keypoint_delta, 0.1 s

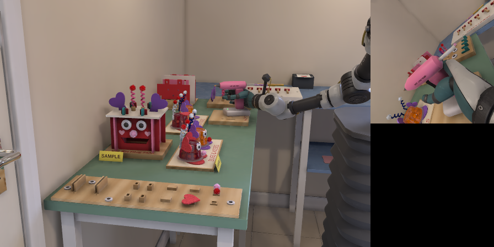R 177 334 1666, -97 7 21, 21 -3 98, 72, tips 15 5 125, 21 92 126, 4 92 125, -12 93 122, -28 94 107. Base. Camera 434, 0 27 96, 100 0 0

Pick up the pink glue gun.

R496501501498500496501500505t500496500i500500499m500500500r500500500l500500500 B500500500
